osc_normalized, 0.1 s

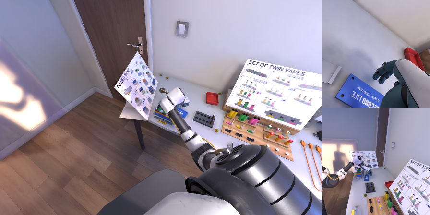R 454 -439 44, 0 0 -100, 39 -92 0, 62, tips 15 8 124, 24 85 125, 6 85 125, -10 41 66, -21 39 59. Base. Head -32 47. Camera 76 -47 646, 55 -36 -75, -53 -85 2

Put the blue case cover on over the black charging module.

[0.001, 0.004, -0.041, 0.000, 0.000, 0.000, -0.30, 0.000, 0.000, 0.000, 0.000, 0.000, 0.000, 0.000, 0.000, 0.000, 0.000, 0.000, 0.000, 0.000, 0.000, 0.000, 0.000, 0.000, 0.000, 0.000, 0.000]
